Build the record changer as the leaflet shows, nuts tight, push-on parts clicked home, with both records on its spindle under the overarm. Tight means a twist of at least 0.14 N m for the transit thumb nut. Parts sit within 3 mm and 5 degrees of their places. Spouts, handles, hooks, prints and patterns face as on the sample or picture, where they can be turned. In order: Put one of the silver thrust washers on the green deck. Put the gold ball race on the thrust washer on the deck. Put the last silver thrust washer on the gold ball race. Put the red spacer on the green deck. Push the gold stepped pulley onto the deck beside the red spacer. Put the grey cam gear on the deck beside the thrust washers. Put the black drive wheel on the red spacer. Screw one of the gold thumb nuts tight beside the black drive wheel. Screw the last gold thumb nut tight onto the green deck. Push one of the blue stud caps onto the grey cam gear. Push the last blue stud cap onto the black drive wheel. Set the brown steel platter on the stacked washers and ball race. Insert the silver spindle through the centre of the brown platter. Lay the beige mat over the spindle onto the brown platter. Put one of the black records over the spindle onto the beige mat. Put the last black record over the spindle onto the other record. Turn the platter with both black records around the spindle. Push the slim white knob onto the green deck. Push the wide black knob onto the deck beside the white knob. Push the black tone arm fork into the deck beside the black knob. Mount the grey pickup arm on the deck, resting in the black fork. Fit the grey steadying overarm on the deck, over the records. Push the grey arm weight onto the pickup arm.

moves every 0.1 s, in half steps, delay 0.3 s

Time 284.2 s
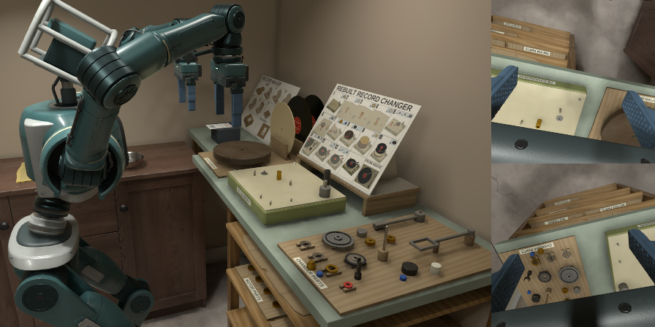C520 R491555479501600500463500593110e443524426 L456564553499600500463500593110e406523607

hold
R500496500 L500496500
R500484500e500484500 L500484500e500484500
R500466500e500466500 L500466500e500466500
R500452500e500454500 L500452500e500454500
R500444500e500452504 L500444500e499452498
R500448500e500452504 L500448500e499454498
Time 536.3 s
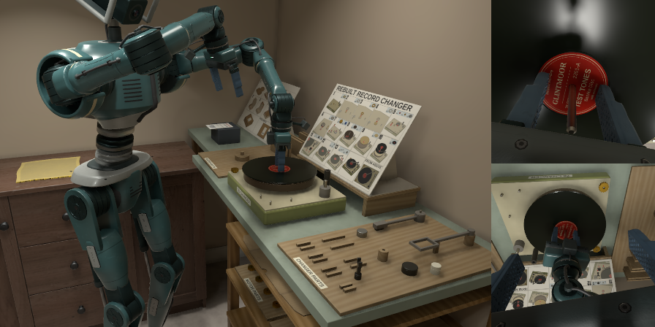C520 R488554555524596515445500584110e448518479 L529620569500600501509501400050e505531631

L500510504500568500500
L500510504500570500500
L500510504500570500500
L502510504500570500500
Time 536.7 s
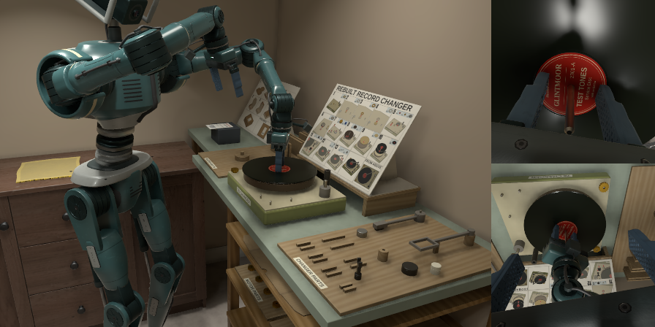C520 R488554555524596515445500584110e447518479 L529620569500600501475501403050e505532631

L502510504500570500500e501504497
L502510504502570499500
L501510502502568499500
L501510502500560500500
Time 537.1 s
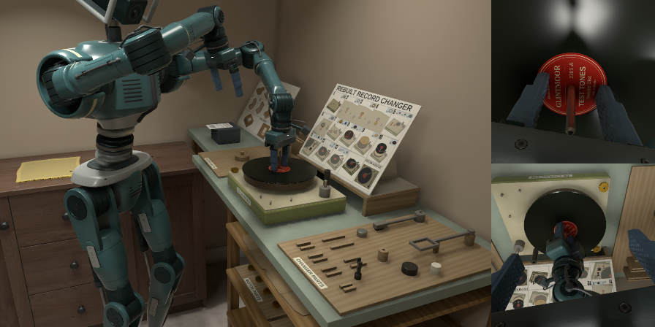C520 R488554555524596515445500584110e447518479 L529620569500600500432500427050e505533632

L502510504500542500500
L502510504500526500500
hold
hold
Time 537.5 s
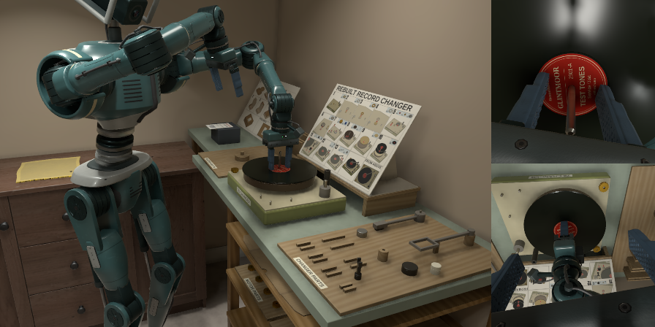C520 R488553555524596515445500584110e447518479 L529620569500600500407500462050e505534632

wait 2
L502510504502502499500
L502510504502506499500
L502510504500514500500
L502510504500524500500
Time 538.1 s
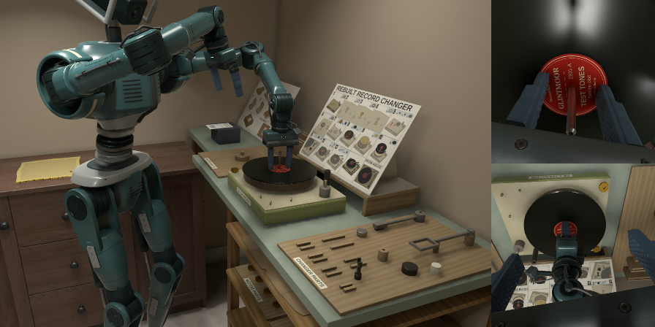C520 R488554555524596515445500584110e447518479 L529620569500600500405500470050e505534632

L500510504500532500500
L500510504502528499500
L502510504502520499500
L502510504500510500500
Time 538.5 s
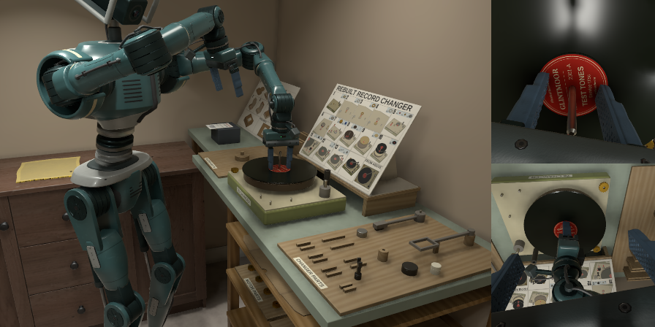C520 R488554555524596515445500584110e447518479 L529620569500600500402500481050e505534633

hold
L502510504500502500500
hold
hold
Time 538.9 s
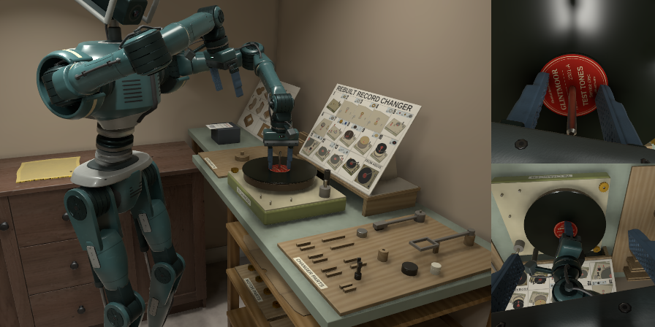C520 R488554555524596515445500584110e447518479 L529620569500600500400500493050e505535633

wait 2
L502510504502504499500
L502510504502508499500
L502510504500512500500
L502510504500512500500
hold
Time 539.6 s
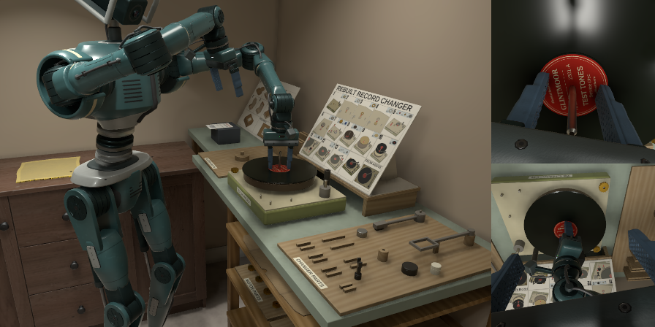C520 R488554555524596515445500584110e447518479 L529620569500600500400500493050e505535633

hold
L502502504
L502492504
L501470502
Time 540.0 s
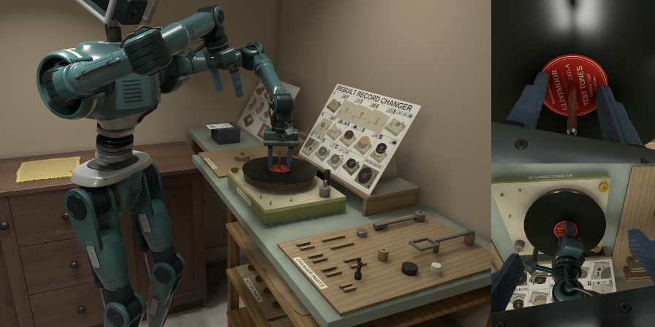C520 R488554555524596515445500584110e447518479 L529620569500600500400500501050e505535633

L500444500
L499428498e492462508
L497424503e489456511
L485430521e485462530
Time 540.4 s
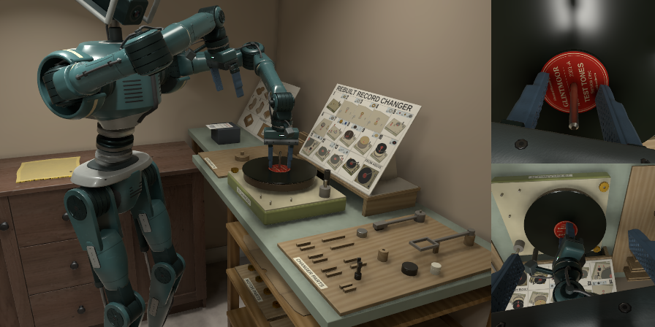C520 R489554555524596515445500584110e447519479 L529617569500600501400500501050e505534634

L473442544
L457456568
L448464583
L443468590
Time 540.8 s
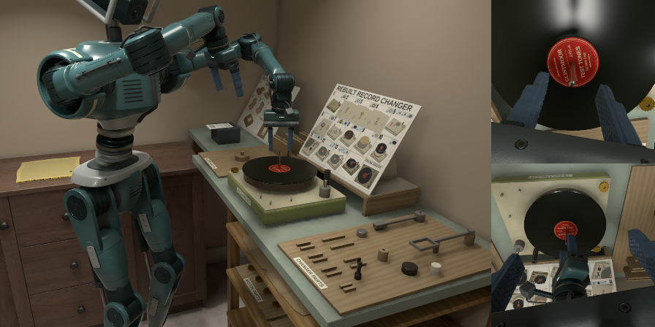C520 R489554554524596515445500584110e447518479 L528602571500600500400500501050e502526638

L443470590
L441472590
L441470592
L443470591
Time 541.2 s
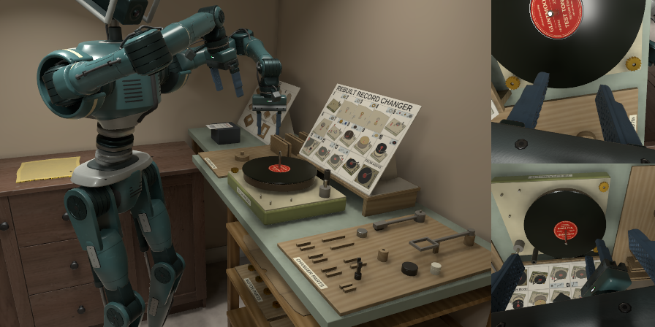C520 R488554555524596515445500584110e447518479 L518594586500600500400500501050e494524656

L444470589
L453476572
L467484551
L484492529
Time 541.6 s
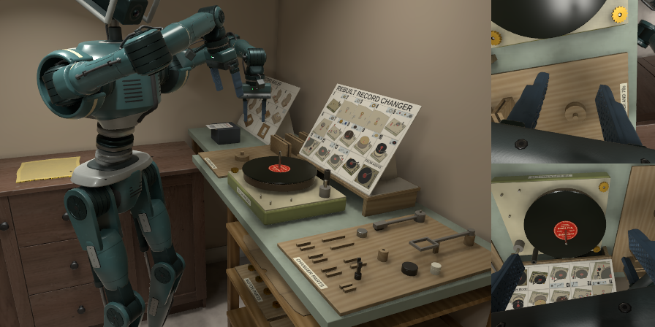C520 R488554555524596515445500584110e447518479 L506587605500600500400500501050e480530676

hold
hold
hold
B500499501
